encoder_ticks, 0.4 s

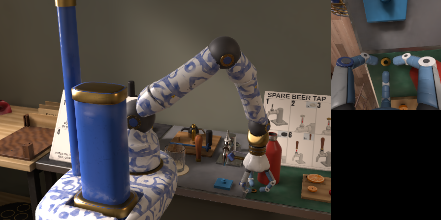R joints 80 46 25 115 -40 28 8, 273 -350 7, 0 0 -100, 84 -54 -1, 36, tips 0 -26 132, 22 13 132, -22 13 133. Torso joints 582. Base. Camera -1066 -548 786, 87 35 -34, 37 -93 -1
2955,2567,2337,3359,1588,2371,2145,36,0,-26,132,22,13,132,-22,13,133,582,0,0,2048

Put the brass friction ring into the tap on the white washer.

2950,2572,2331,3358,1583,2365,2149,36,0,-26,132,22,13,132,-23,13,133,582,0,0,2048
